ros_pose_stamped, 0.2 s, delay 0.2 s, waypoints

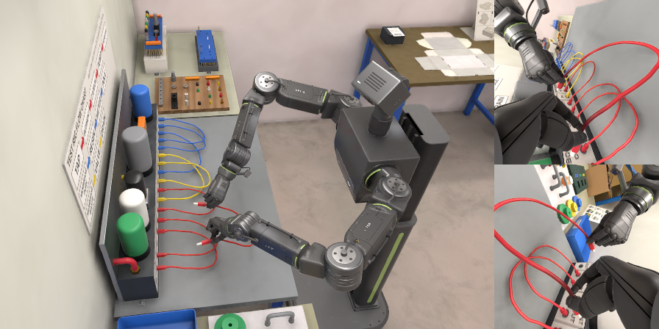R 599 5 166, 56 -13 -82, 20 98 -2, 0, tips 13 32 103, 14 48 104, 6 37 56, -8 35 49, -18 34 45. L 598 155 165, 52 9 -85, -14 99 2, 0, tips 11 -32 105, 14 -46 106, 5 -38 53, -9 -36 47, -18 -35 43. Base. Camera 646 960 1279, -13 -71 -69, -99 15 4
right_pose: {position: {x: 0.5989, y: 0.0049, z: 0.1662}, orientation: {x: 0.092, y: 0.950, z: -0.039, w: 0.297}}
right_gripper: {position: 0.0000}
right_thumb: {thumb_x: 0.0131, thumb_y: 0.0318, thumb_z: 0.1034}
right_index: {index_x: 0.0141, index_y: 0.0483, index_z: 0.1045}
right_middle: {middle_x: 0.0057, middle_y: 0.0373, middle_z: 0.0557}
right_ring: {ring_x: -0.0081, ring_y: 0.0352, ring_z: 0.0493}
right_little: {little_x: -0.0179, little_y: 0.0344, little_z: 0.0451}
left_pose: {position: {x: 0.5978, y: 0.1553, z: 0.1652}, orientation: {x: -0.067, y: 0.960, z: 0.028, w: 0.270}}
left_gripper: {position: 0.0000}
left_thumb: {thumb_x: 0.0115, thumb_y: -0.0316, thumb_z: 0.1047}
left_index: {index_x: 0.0136, index_y: -0.0464, index_z: 0.1063}
left_middle: {middle_x: 0.0054, middle_y: -0.0379, middle_z: 0.0527}
left_ring: {ring_x: -0.0089, ring_y: -0.0363, ring_z: 0.0470}
left_little: {little_x: -0.0183, little_y: -0.0346, little_z: 0.0425}
base: {forward: 0.0000, left: 0.0000, turn_left: 0.000}

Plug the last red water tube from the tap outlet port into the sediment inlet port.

right_pose: {position: {x: 0.5989, y: 0.0041, z: 0.1662}, orientation: {x: 0.092, y: 0.951, z: -0.040, w: 0.293}}
right_thumb: {thumb_x: 0.0137, thumb_y: 0.0370, thumb_z: 0.1019}
right_index: {index_x: 0.0146, index_y: 0.0443, index_z: 0.1031}
right_middle: {middle_x: 0.0057, middle_y: 0.0372, middle_z: 0.0560}
right_ring: {ring_x: -0.0081, ring_y: 0.0353, ring_z: 0.0490}
right_little: {little_x: -0.0176, little_y: 0.0344, little_z: 0.0452}
left_pose: {position: {x: 0.5978, y: 0.1543, z: 0.1653}, orientation: {x: -0.067, y: 0.960, z: 0.029, w: 0.271}}
left_thumb: {thumb_x: 0.0137, thumb_y: -0.0432, thumb_z: 0.1008}
left_index: {index_x: 0.0159, index_y: -0.0325, index_z: 0.1011}
left_middle: {middle_x: 0.0054, middle_y: -0.0379, middle_z: 0.0526}
left_ring: {ring_x: -0.0086, ring_y: -0.0361, ring_z: 0.0468}
left_little: {little_x: -0.0177, little_y: -0.0329, little_z: 0.0440}
base: {forward: 0.0324, left: 0.0335, turn_left: 0.002}
